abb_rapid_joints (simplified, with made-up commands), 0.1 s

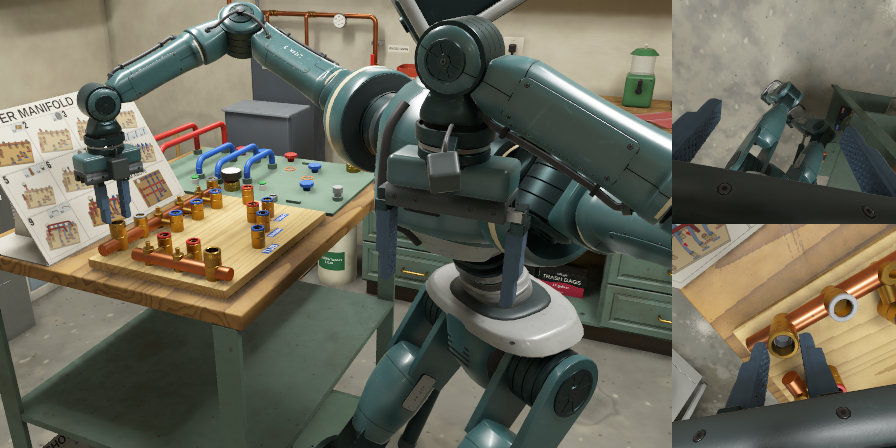R joints -42 128 22 86 122 -68 81, 476 -430 953, 0 1 -100, -94 -35 0, 29. L joints 128 78 -87 129 -57 115 -86, 270 309 1111, 0 1 -100, 58 -82 0, 110. Torso joints 355. Base. Camera 613 760 1399, -41 -83 -39, -89 45 0
T_ROB_R: MoveAbsJ [-42.3,128.2,22.0,86.0,122.0,-68.2,80.5], v10, fine, tool0;
T_ROB_R: g_MoveTo 29.0;
T_ROB_L: MoveAbsJ [127.7,77.8,-86.7,128.7,-56.7,115.1,-86.3], v10, fine, tool0;
T_ROB_L: g_MoveTo 110.0;
Set_torso [354.7];
Set_base [0.0,0.0,0.0];

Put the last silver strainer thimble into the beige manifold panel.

T_ROB_R: MoveAbsJ [-36.6,125.2,19.6,89.5,120.3,-70.4,81.0], v300, fine, tool0;
T_ROB_L: MoveAbsJ [127.8,77.8,-86.6,128.8,-56.5,115.1,-86.1], v10, fine, tool0;
Set_base [-0.3,0.0,0.0];
